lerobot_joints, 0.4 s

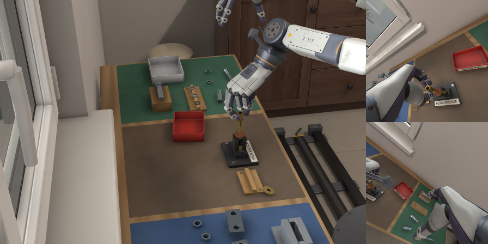R joints 105 38 -73 102 74 -97 61, 559 -131 293, 0 0 -100, 100 0 0, 96, tips 15 -12 123, 21 106 124, 4 106 125, -13 107 122, -28 104 102. L joints 109 27 -106 97 69 -80 90, 614 102 136, -1 1 -100, -95 -30 1, 14, tips 14 -32 124, 24 -61 125, 6 -62 124, -9 -41 58, -22 -40 52. Torso joints 578. Camera 910 1275 867, -10 -84 -53, -99 14 -3
{"right_j1.pos": 105.5, "right_j2.pos": 37.6, "right_j3.pos": -73.0, "right_j4.pos": 102.4, "right_j5.pos": 74.2, "right_j6.pos": -96.8, "right_j7.pos": 61.5, "right_grip.pos": 100, "right_thumb_x.pos": 14.9, "right_thumb_y.pos": -12.0, "right_thumb_z.pos": 123.1, "right_index_x.pos": 21.1, "right_index_y.pos": 105.6, "right_index_z.pos": 124.2, "right_middle_x.pos": 3.9, "right_middle_y.pos": 106.3, "right_middle_z.pos": 125.3, "right_ring_x.pos": -12.6, "right_ring_y.pos": 106.7, "right_ring_z.pos": 121.6, "right_little_x.pos": -28.1, "right_little_y.pos": 104.4, "right_little_z.pos": 102.2, "left_j1.pos": 109.1, "left_j2.pos": 27.4, "left_j3.pos": -106.2, "left_j4.pos": 97.1, "left_j5.pos": 68.9, "left_j6.pos": -79.7, "left_j7.pos": 90.0, "left_grip.pos": 14, "left_thumb_x.pos": 14.5, "left_thumb_y.pos": -32.3, "left_thumb_z.pos": 124.0, "left_index_x.pos": 23.7, "left_index_y.pos": -60.7, "left_index_z.pos": 125.0, "left_middle_x.pos": 5.7, "left_middle_y.pos": -61.6, "left_middle_z.pos": 124.3, "left_ring_x.pos": -9.5, "left_ring_y.pos": -40.8, "left_ring_z.pos": 57.6, "left_little_x.pos": -21.5, "left_little_y.pos": -40.4, "left_little_z.pos": 52.0, "t1.pos": 578.4}

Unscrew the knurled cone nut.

{"right_j1.pos": 105.5, "right_j2.pos": 37.6, "right_j3.pos": -73.0, "right_j4.pos": 102.4, "right_j5.pos": 74.2, "right_j6.pos": -96.8, "right_j7.pos": 61.4, "right_grip.pos": 100, "right_thumb_x.pos": 14.9, "right_thumb_y.pos": -12.0, "right_thumb_z.pos": 123.1, "right_index_x.pos": 21.1, "right_index_y.pos": 105.6, "right_index_z.pos": 124.3, "right_middle_x.pos": 3.9, "right_middle_y.pos": 106.3, "right_middle_z.pos": 125.3, "right_ring_x.pos": -12.6, "right_ring_y.pos": 106.7, "right_ring_z.pos": 121.6, "right_little_x.pos": -28.1, "right_little_y.pos": 104.3, "right_little_z.pos": 102.2, "left_j1.pos": 106.2, "left_j2.pos": 38.7, "left_j3.pos": -103.4, "left_j4.pos": 97.1, "left_j5.pos": 82.3, "left_j6.pos": -53.4, "left_j7.pos": 34.1, "left_grip.pos": 17, "left_thumb_x.pos": 14.5, "left_thumb_y.pos": -31.3, "left_thumb_z.pos": 124.0, "left_index_x.pos": 23.7, "left_index_y.pos": -62.2, "left_index_z.pos": 125.0, "left_middle_x.pos": 5.7, "left_middle_y.pos": -61.9, "left_middle_z.pos": 125.6, "left_ring_x.pos": -9.5, "left_ring_y.pos": -39.8, "left_ring_z.pos": 61.6, "left_little_x.pos": -21.3, "left_little_y.pos": -39.5, "left_little_z.pos": 56.0, "t1.pos": 578.6}
